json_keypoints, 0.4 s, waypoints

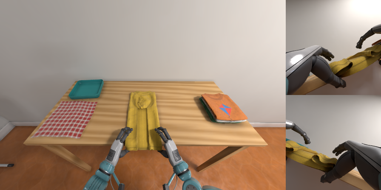R 401 -75 7, 71 50 -50, 57 0 82, 84, tips 15 -3 125, 21 96 125, 4 96 125. L 402 67 5, 70 -51 -50, -58 0 -82, 84, tips 15 3 125, 21 -97 126, 4 -96 125. Base. Head 0 43. Camera 174 0 530, 73 0 -68, 0 -100 0
{"right": {"points": [316.2, -134.7, 66.2, 371.5, -74.8, -36.1, 431.3, -75.0, 49.2], "thumb": [15.2, -3.1, 124.6], "index": [21.1, 96.1, 125.4], "middle": [4.1, 96.0, 125.1]}, "left": {"points": [317.3, 127.6, 64.9, 371.9, 67.1, -37.4, 431.9, 66.8, 47.7], "thumb": [15.1, 2.7, 124.6], "index": [21.0, -96.5, 125.5], "middle": [4.0, -96.3, 125.4]}, "base": [0.0, 0.0, 0.000], "head": [0.001, 0.752]}

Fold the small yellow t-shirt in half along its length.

{"right": {"points": [302.0, -134.6, 81.7, 357.4, -74.7, -20.5, 417.1, -74.9, 64.8], "thumb": [15.3, -3.0, 124.7], "index": [21.1, 96.4, 125.4], "middle": [4.1, 96.2, 125.1]}, "left": {"points": [303.3, 127.9, 79.1, 358.9, 67.5, -22.6, 417.8, 67.1, 62.6], "thumb": [15.2, 2.6, 124.7], "index": [20.9, -95.8, 125.4], "middle": [4.1, -96.5, 125.4]}, "base": [0.1, 0.0, 0.000]}
